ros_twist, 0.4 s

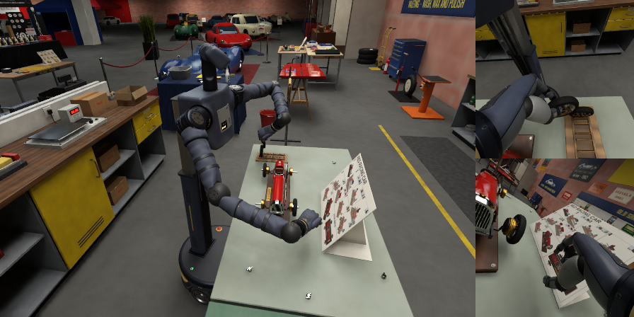R 619 -231 88, 15 50 -85, 27 81 53, 35, tips 15 13 124, 14 81 126, 6 43 74, -10 40 66, -22 39 59. L 220 315 178, -21 46 -86, 85 53 7, 0, tips 15 -37 124, 16 -56 125, 7 -44 64, -10 -41 57, -22 -41 52. Base. Camera 700 -1112 892, -37 79 -49, 91 41 -3

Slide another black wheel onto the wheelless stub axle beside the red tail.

right_twist: {linear: {x: 0.000, y: 0.000, z: 0.000}, angular: {x: 0.00, y: 0.00, z: 0.00}}
right_gripper: {position: 0.035}
right_thumb: {thumb_x: 0.000, thumb_y: 0.000, thumb_z: 0.000}
right_index: {index_x: 0.000, index_y: 0.000, index_z: 0.000}
right_middle: {middle_x: 0.000, middle_y: 0.000, middle_z: 0.000}
right_ring: {ring_x: 0.000, ring_y: 0.000, ring_z: 0.000}
right_little: {little_x: 0.000, little_y: 0.000, little_z: 0.000}
left_twist: {linear: {x: -0.006, y: -0.076, z: 0.078}, angular: {x: 0.73, y: -0.13, z: 0.72}}
left_gripper: {position: 0.000}
left_thumb: {thumb_x: 0.000, thumb_y: 0.000, thumb_z: 0.000}
left_index: {index_x: 0.000, index_y: 0.000, index_z: 0.000}
left_middle: {middle_x: 0.000, middle_y: -0.003, middle_z: -0.001}
left_ring: {ring_x: 0.000, ring_y: -0.004, ring_z: -0.004}
left_little: {little_x: 0.000, little_y: 0.000, little_z: 0.000}
cmd_vel: {linear: {x: 0.000, y: 0.000}, angular: {z: 0.000}}
